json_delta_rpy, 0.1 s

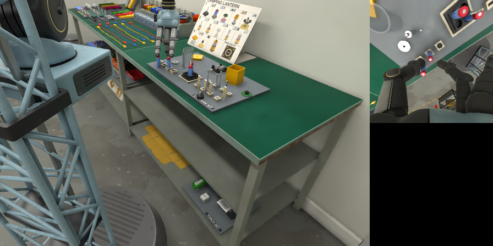R 649 -76 913, -8 -2 -100, -96 -26 8, 29, tips 0 -27 176, 30 126 155, 0 25 178, -30 126 155. Camera -335 -523 1288, 75 27 -60, 36 -93 2

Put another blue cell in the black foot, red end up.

{"arm": {"position": {"x": 0.9, "y": -0.4, "z": -4.1}}}
